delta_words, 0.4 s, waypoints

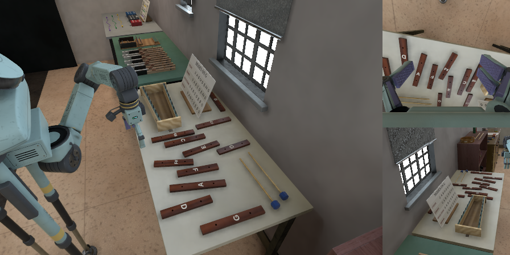R -217 573 647, 0 100 0, -50 0 87, 120. Base. Camera 819, -1 63 77, 100 1 0

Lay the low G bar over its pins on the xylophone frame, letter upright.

R away 1 tipaway 0 B574567500
